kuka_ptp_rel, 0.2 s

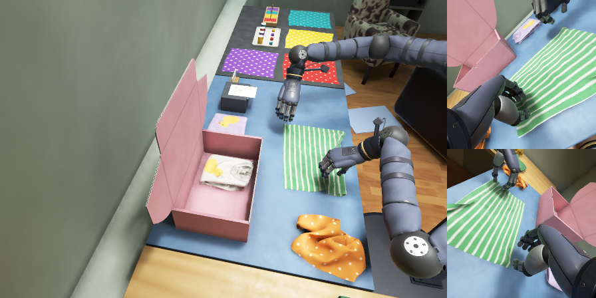R joints 70 43 -71 68 108 -73 -67, 601 -225 874, 0 0 -100, 9 100 0, 29, tips 15 24 124, 21 69 125, 4 69 125, -12 69 121, -28 71 109. L joints 61 24 -84 121 27 -96 84, 444 11 849, 0 1 -100, -100 7 0, 25, tips 15 -27 124, 21 -67 125, 4 -67 126, -12 -68 121, -28 -70 109. Torso joints 657. Base. Camera 688 649 1588, 14 -66 -73, -98 -19 -1

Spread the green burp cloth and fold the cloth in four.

R: GRIP(29.8)
L: PTP_REL {A1 0.14, A2 -0.78, A3 0.15, A4 -1.00, A5 0.11, A6 0.13, A7 -0.23}
L: GRIP(25.7)
